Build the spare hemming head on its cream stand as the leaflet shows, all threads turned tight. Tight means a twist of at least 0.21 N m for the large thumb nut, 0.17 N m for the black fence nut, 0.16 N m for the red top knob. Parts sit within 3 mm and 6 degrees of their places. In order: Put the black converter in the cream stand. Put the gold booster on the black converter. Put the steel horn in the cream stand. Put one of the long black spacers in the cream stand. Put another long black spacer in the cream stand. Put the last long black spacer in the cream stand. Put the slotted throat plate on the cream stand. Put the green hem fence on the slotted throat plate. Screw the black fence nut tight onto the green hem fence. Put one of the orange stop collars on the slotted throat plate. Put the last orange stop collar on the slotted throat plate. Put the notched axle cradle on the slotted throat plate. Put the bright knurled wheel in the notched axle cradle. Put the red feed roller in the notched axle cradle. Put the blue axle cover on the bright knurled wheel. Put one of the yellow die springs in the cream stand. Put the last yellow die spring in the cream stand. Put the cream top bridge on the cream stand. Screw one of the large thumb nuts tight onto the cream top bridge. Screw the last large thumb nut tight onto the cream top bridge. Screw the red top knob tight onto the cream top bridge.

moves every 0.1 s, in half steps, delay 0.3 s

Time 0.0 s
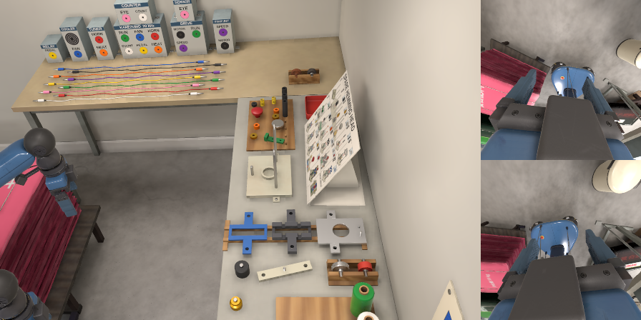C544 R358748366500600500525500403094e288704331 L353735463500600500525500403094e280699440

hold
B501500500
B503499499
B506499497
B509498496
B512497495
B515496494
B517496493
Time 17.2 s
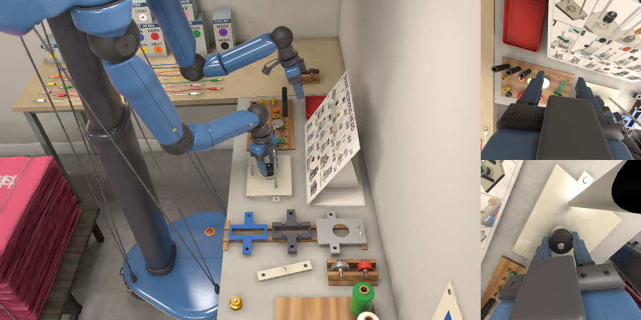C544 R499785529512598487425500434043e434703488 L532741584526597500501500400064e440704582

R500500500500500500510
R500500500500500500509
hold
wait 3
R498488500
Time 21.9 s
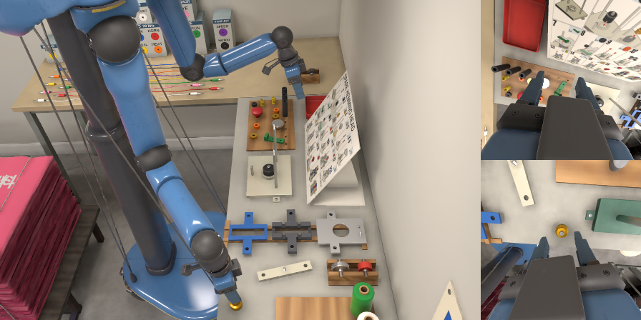C544 R469776406517598504519500402052e419705472 L532741584526597500501500400064e440704582

hold
hold
hold
R498516500
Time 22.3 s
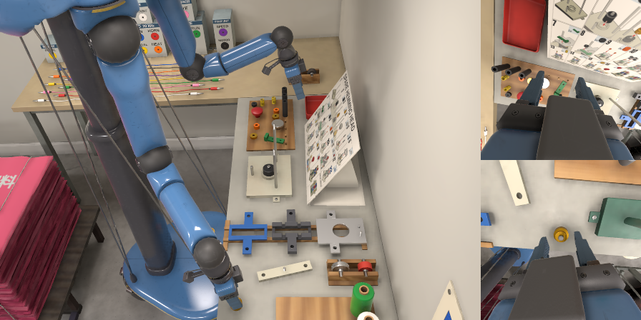C544 R469782406517598503520500402052e420705471 L532741584526597500501500400064e440704582

R498530502
R498538502
R500538500
R500532498
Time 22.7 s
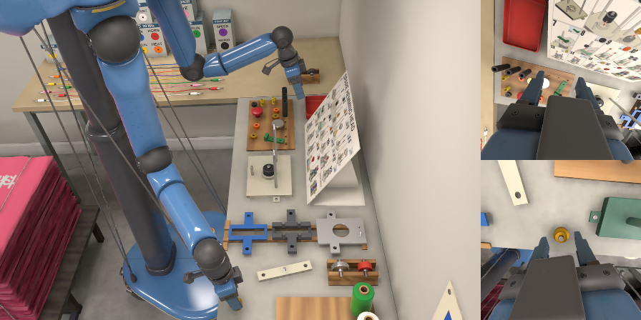C544 R468784406517598503520500402052e420705471 L532741584526597500501500400064e440704582

R500524500
R500512500
R500504500
hold
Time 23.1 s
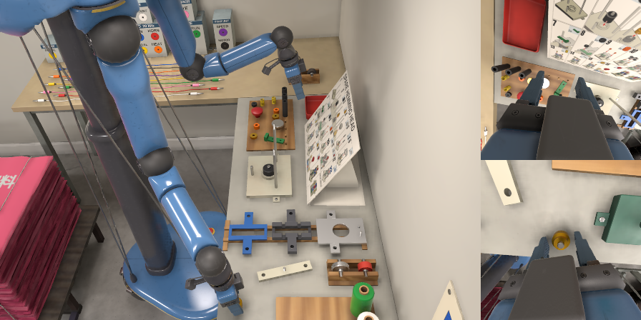C544 R468792406517598503520500402052e421705469 L532741584526597500501500400064e440704582

hold
R500498500500500500472
hold
hold
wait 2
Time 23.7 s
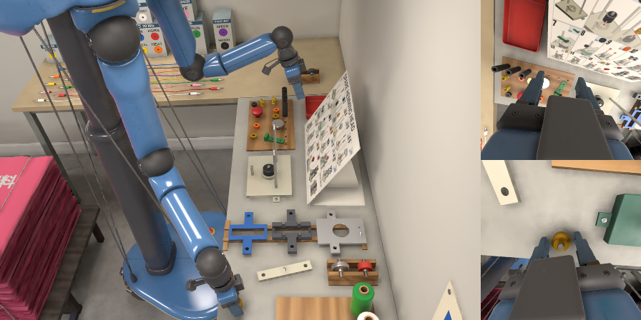C544 R468793406517598503520500402052e422705468 L532741584526597500501500400064e440704582

hold
R500496500
R500482500
R500464500
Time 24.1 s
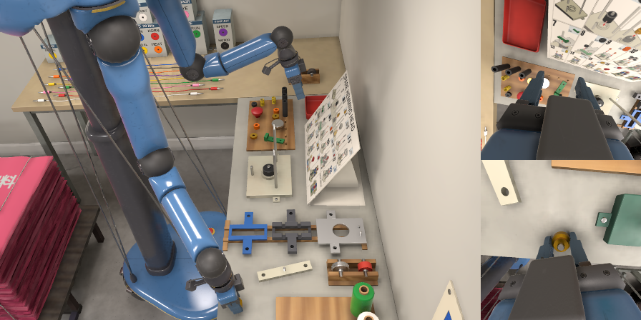C544 R469793406517598503520500402035e422705468 L532741584526597500501500400064e440704582

R498446500
R498430500
R500412500
R500400502
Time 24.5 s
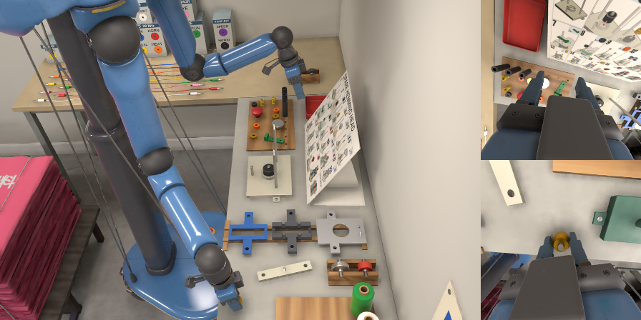C544 R469788406517598503520500402035e421705470 L532741584526597500501500400064e440704582

R500394502
R502392506
R505396520
R510402536
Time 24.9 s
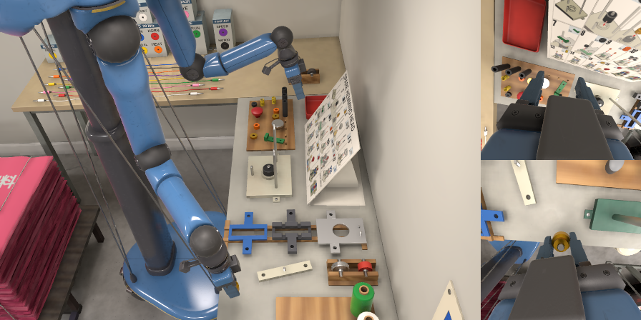C544 R468768406517598503519499402035e419705473 L532741584526597500501500400064e440704582

R515416557
R519430575
R524450591502498500500
R526466599
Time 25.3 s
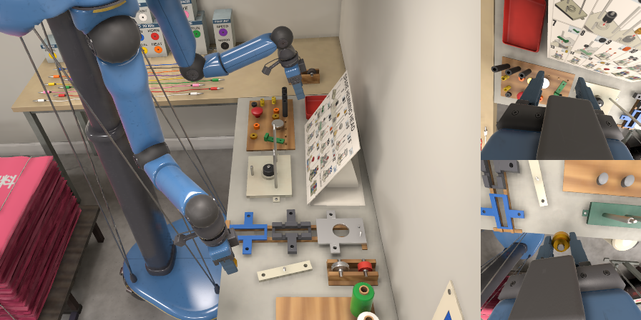C544 R470745411517598502519499402035e418705475 L532741584526597500501500400064e440704582

R527474605
R525478605
R525480605
R527482605
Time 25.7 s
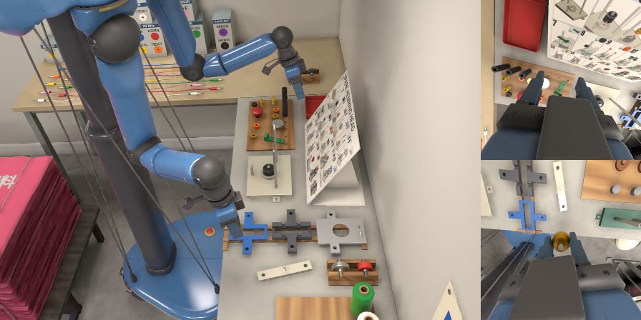C544 R475735431517599503520499402035e412705481 L532741584526597500501500400064e440704582

R529486607
R527490607
R527494607
R527498607
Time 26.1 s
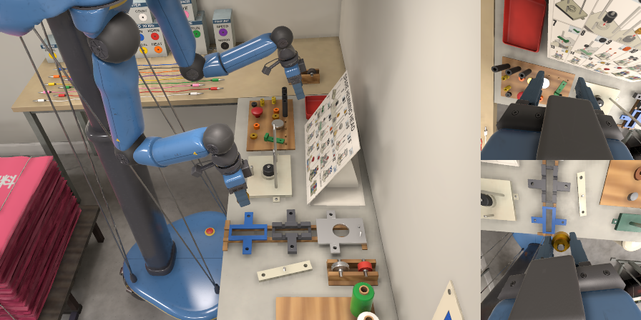C544 R480731454517599502520499402035e403704482 L532741584526597500501500400064e440704582

R529502609
R529506609
R527510607
R527514609
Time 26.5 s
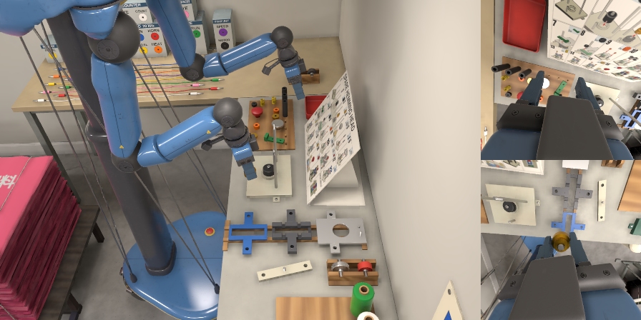C544 R486729477517598502520499402035e402704475 L532741584526597500501500400064e440704582

R527514609
R527516607
R527526605
R524538599
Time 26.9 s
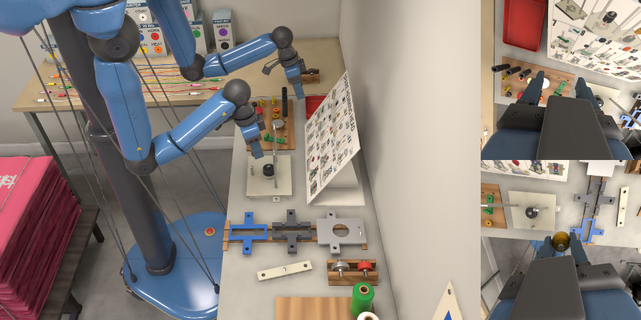C544 R492732500517598503520499402035e411705472 L532741584526597500501500400064e440704582

R522558585
R517578567
R510596544
R505606522
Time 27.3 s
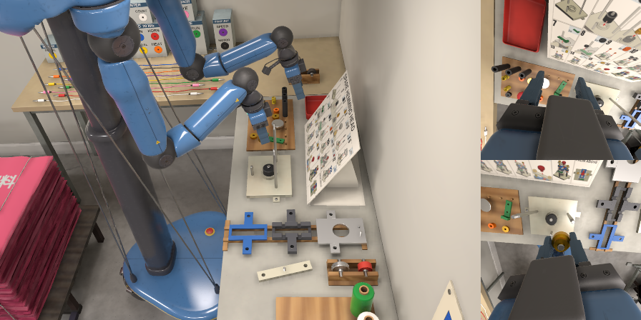C544 R497738522517598503520499402035e423705477 L532741584526597500501500400064e440704582

R500608508
R500604502
R500586500
R500562500
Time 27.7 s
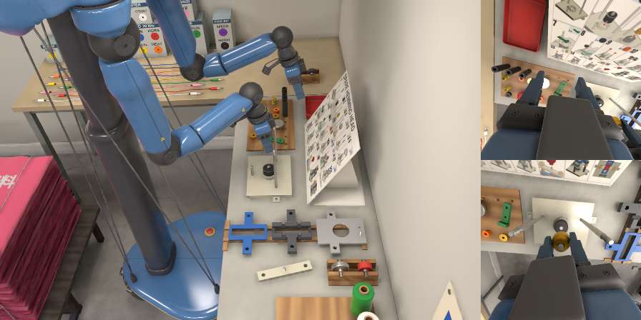C544 R499759530517599503520500402035e425705480 L532741584526597500501500400064e440704582

R498532500
hold
hold
R500500500
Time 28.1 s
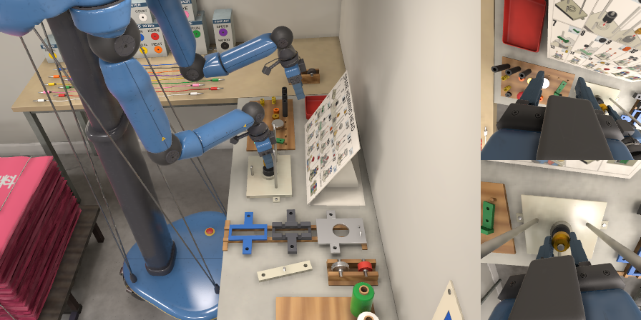C544 R499776530517598503520500402035e426705480 L532741584526597500501500400064e440704582

hold
R502506500
R502510500
R500512500
R500512500
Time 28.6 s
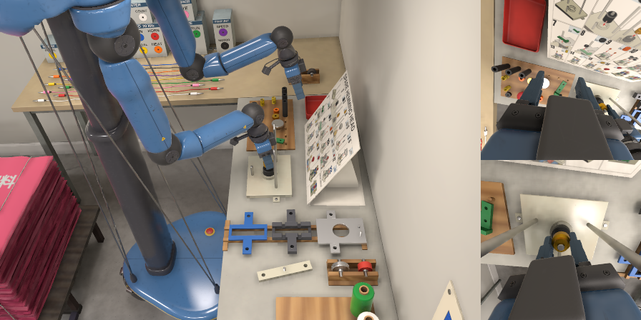C544 R499776530517598504520500402035e426705480 L532741584526597500501500400064e440704582

R500512500
R500512500
R500508500
hold
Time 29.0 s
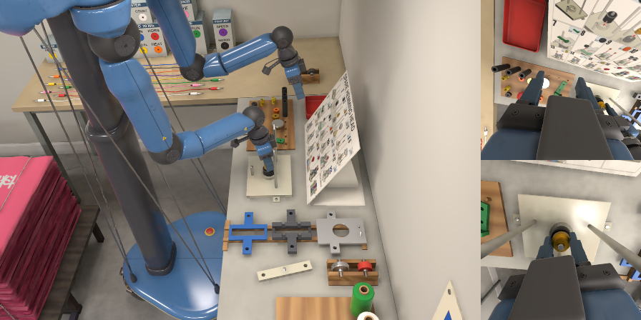C544 R499779530517598503520500402035e426705481 L532741584526597500501500400064e440704582

hold
R500502500500500500510
R500502500500500500509
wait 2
R498486500 L494510504500494502500
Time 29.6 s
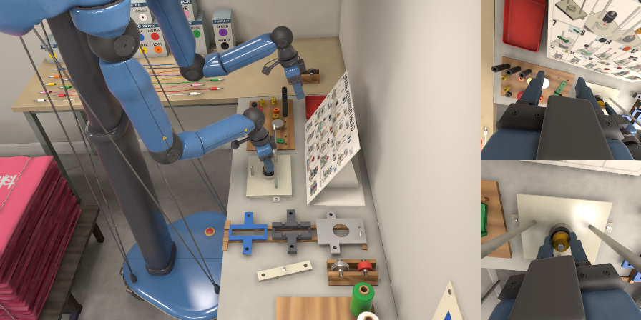C544 R499781530517598503520500402035e427705481 L532741584526597500501500400064e440704582

R494462500 L482530511500482502500
R494438500502496498500 L469552517500470504500
R498420500504492496500 L457570526500462504500
R500406500504490494500 L451580528498456504500
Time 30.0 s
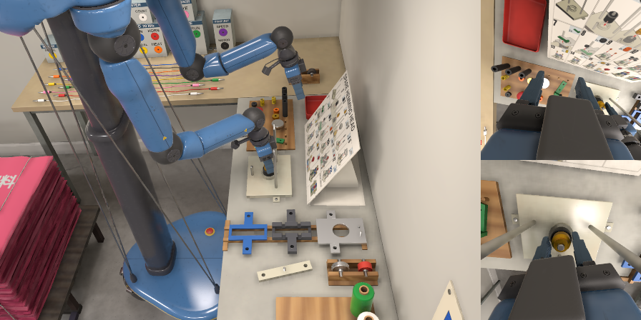C544 R499780530517598503520500402044e426705481 L532742584525597501503500400064e439704582

R500394502504488492500 L451584530498454506500
R502392500506486494500 L451582528498454506500
R506392496506484496500 L453582528498454504500
R513400481502478500500 L459572524498460504500
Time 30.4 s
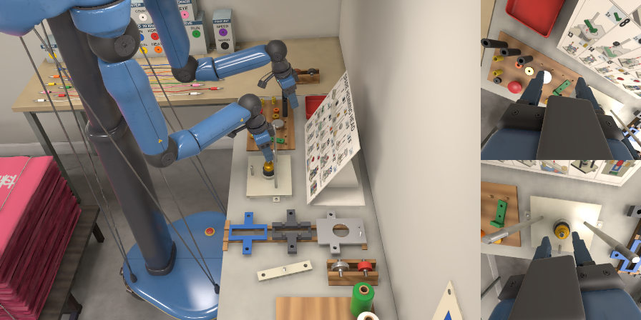C544 R499763530520598507525501403044e423705478 L524757590521597507530500405064e431705582

R522416461500472504500 L469552517498470502500
R535448438496466510500 L480530511500482502500
R544486418491462516500 L492512504
R548514406485462519500 L500502500500500500500
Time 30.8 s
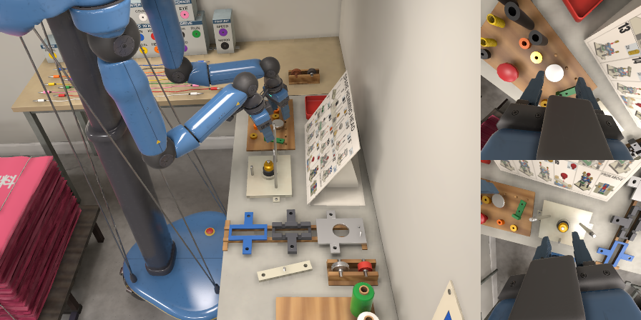C544 R500740528522597513538504407044e423705478 L514774595514598511560500420064e426705582

R548530404483464519500
R548536406481466519500
R548538404479466517500
R548538404477464515500
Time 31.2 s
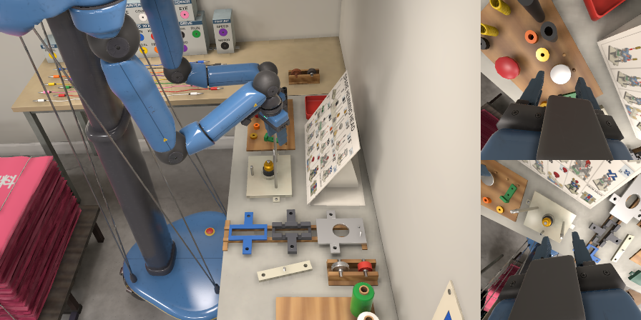C544 R510735509506599510563504423044e436703480 L511778597513598512566500425064e425705582

R548538404477464513500
R550536404476464511500
R552536402474464509500
R552536402474464507500
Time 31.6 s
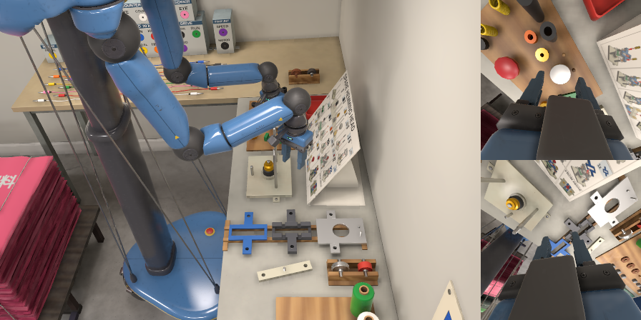C544 R519743491494600497579503439044e446701479 L511778597513598512566500425064e425705582

R554536404474464507500
R554536404474464505500
R554534404474464501500
R548530416476468501500
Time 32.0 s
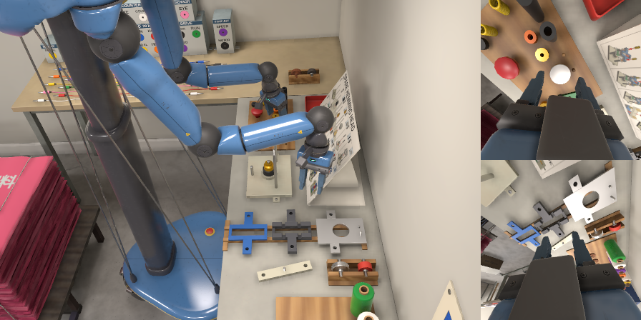C544 R530751469489597478593502462044e457697477 L511778597513598512566500425064e425705582

R539522436480474499500
R526514461488484499500
R511506483494492498500
hold
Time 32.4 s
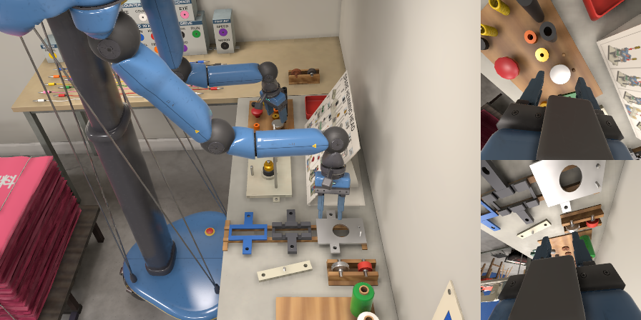C544 R541758449493591459599501487044e466692474 L511778597513598512566500425064e425705582

hold
hold
hold
L500514500
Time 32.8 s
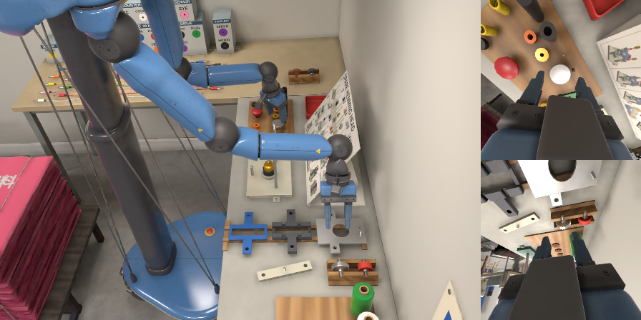C544 R544760444497588453600500494044e468690473 L511778597513598512566500425064e425705582

L500530500
L500538502
L500538502
L500532500
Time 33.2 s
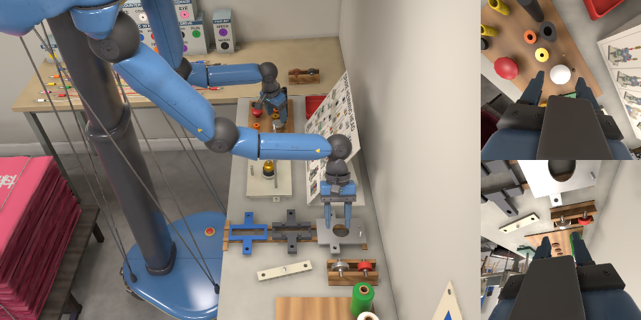C544 R544760444497588453600500494044e468690473 L511780597513598512566500425064e426705582

L500524500
L500512500
hold
hold
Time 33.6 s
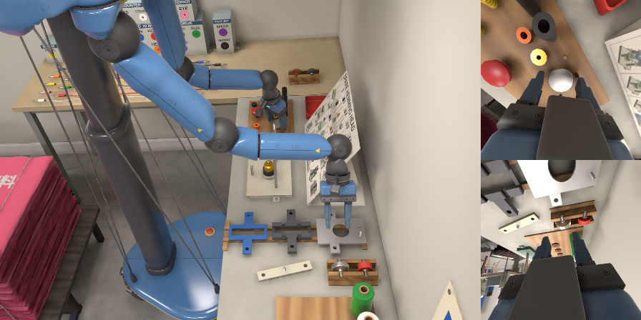C544 R544760444497588453600500494044e468691473 L511788597513598512566500425064e428705582

L500500500500500500474
hold
hold
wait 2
L498500500
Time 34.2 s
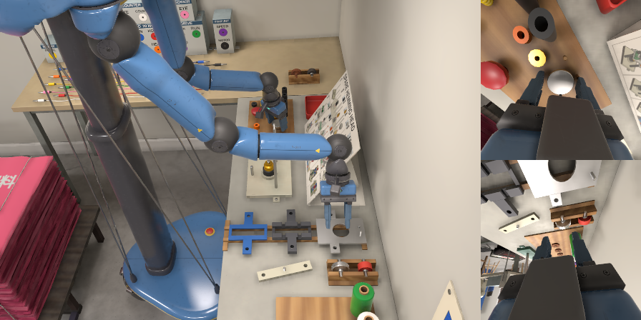C544 R544760444497588453600500494044e468690473 L511789597513598512566500425064e429705582

hold
hold
L498498500
L500482500
L500464498
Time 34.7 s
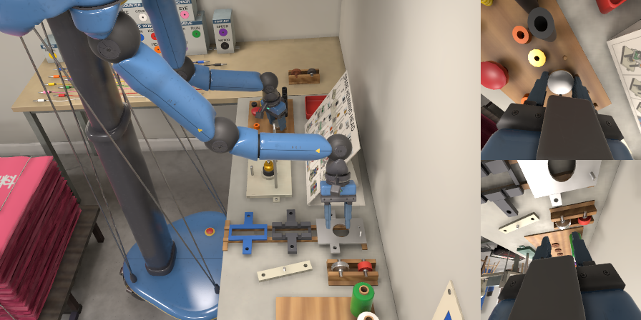C544 R544760444497588453600500494044e468690473 L511789597513598512566500425049e428705582

L490454490
L471452479
L446458460
L428468445
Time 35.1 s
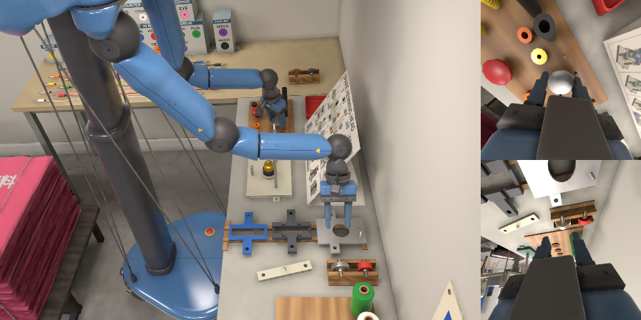C544 R545760444497588453600500494044e468691473 L511784597513598512566500425049e427705582

L417478438
L417484434
L419488431
L425488427
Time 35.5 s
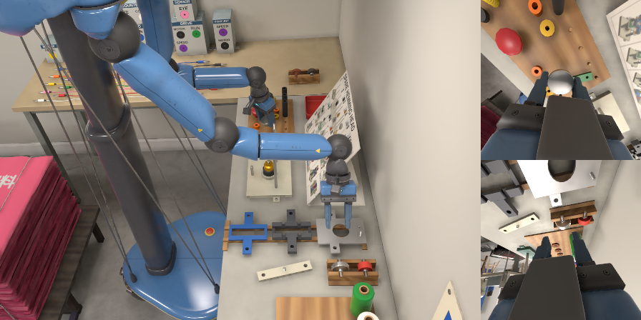C544 R544760444497588453600500494044e468690473 L496776585513598512566500425049e410704583

L444486416
L468486405
L498486400
L528484401
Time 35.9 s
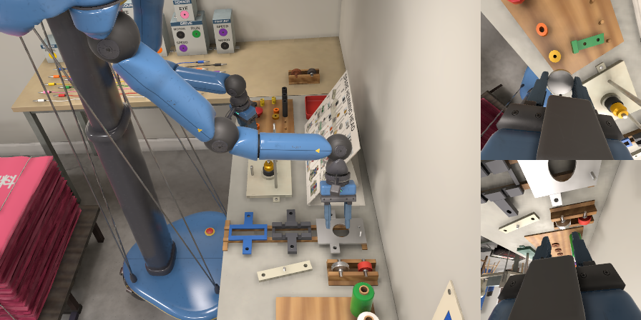C544 R544760444497588453600500494044e468690473 L480773569513598512566500425049e400701593

L550484404
L562486409
L566486415
L563486423
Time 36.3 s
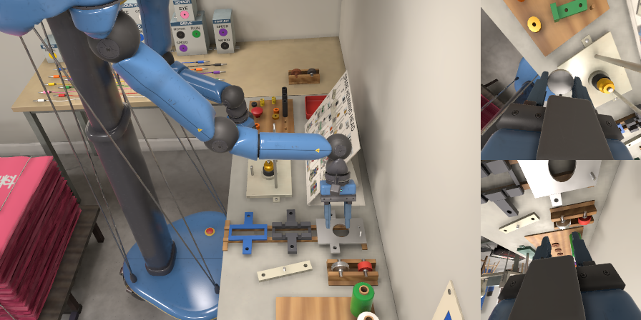C544 R544760444497588453600500494044e468690473 L483770551513598512566500425049e410703593

L546492442
L528498463
L513500483
hold
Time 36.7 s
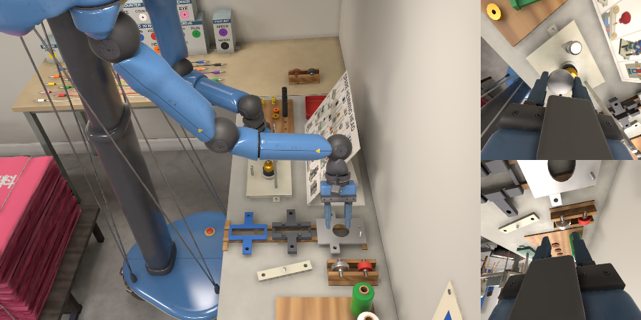C544 R545760444497588453600500494044e468691473 L496768533513598512566500425049e427705580

hold
hold
hold
hold
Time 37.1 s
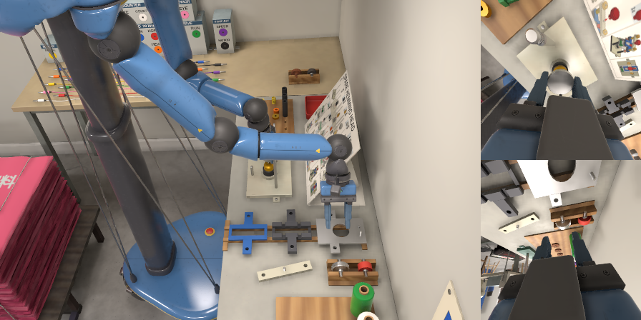C544 R544760444497588453600500494044e468691473 L499768530513598512566500425049e432705576

L500504498
L500510500
L500512500
L500512500
L500512500
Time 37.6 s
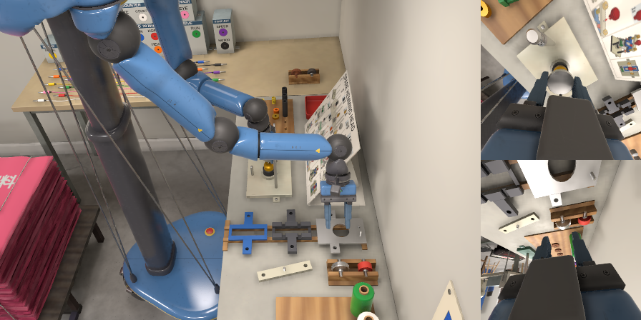C544 R544760444497588453600500494044e468690473 L499769530513598512566500425049e432705576

L500510500
hold
hold
hold
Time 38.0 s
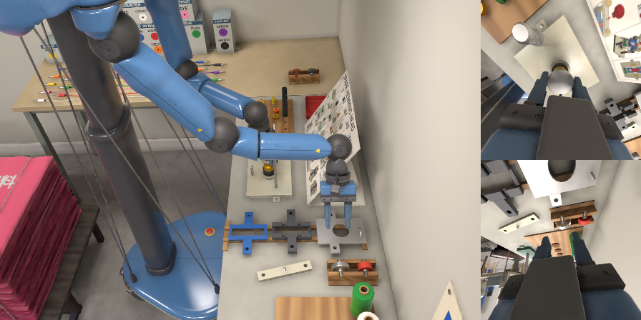C544 R544760444497588453600500494044e468690473 L499772530513598512566500425049e432705576

hold
L500502500500500500510
L500502500500500500509
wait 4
L498486500
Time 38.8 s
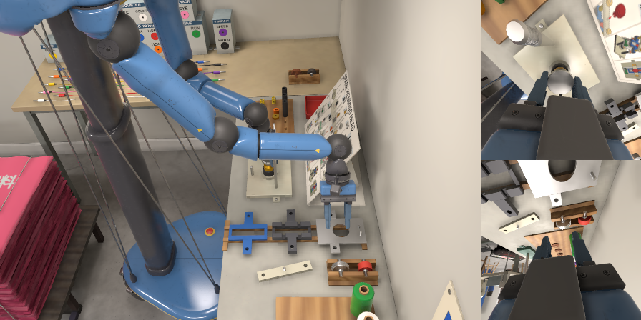C544 R544760444497588453600500494044e468690473 L499772530513598512566500425054e432705576

L496464498500502500500
L494444502502508498500
L497430512502518498500
L495428534504532496500
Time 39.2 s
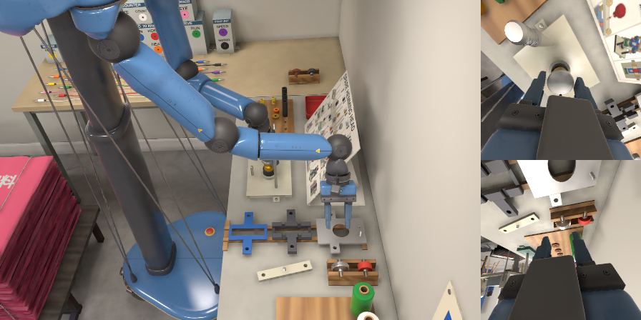C544 R545760444497588453600500494044e468691473 L499772530513598511566500425058e432705576

L495436562506548492500
L492450586505558488500
L490464599505562488500
L490478601503562488500
